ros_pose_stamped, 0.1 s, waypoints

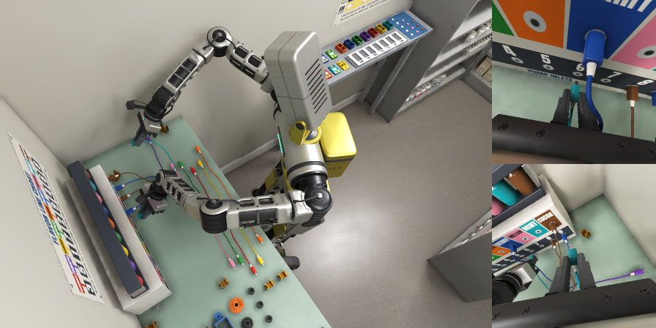R 607 -150 221, 58 30 -75, 27 -95 -17, 14. L 619 78 62, 55 27 -79, 44 -90 0, 14. Base. Camera 349 559 1277, -11 -47 -88, -99 14 5
right_pose: {position: {x: 0.6070, y: -0.1501, z: 0.2212}, orientation: {x: -0.931, y: -0.101, z: -0.326, w: 0.127}}
right_gripper: {position: 0.0139}
left_pose: {position: {x: 0.6192, y: 0.0779, z: 0.0622}, orientation: {x: -0.921, y: -0.214, z: -0.318, w: 0.075}}
left_gripper: {position: 0.0140}
base: {forward: 0.0000, left: 0.0000, turn_left: 0.000}

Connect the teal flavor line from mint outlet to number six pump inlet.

right_pose: {position: {x: 0.6072, y: -0.1500, z: 0.2212}, orientation: {x: -0.931, y: -0.101, z: -0.326, w: 0.127}}
right_gripper: {position: 0.0000}
left_pose: {position: {x: 0.6251, y: 0.0810, z: 0.0614}, orientation: {x: -0.923, y: -0.216, z: -0.308, w: 0.077}}
left_gripper: {position: 0.0002}
base: {forward: -0.0005, left: 0.0001, turn_left: 0.000}
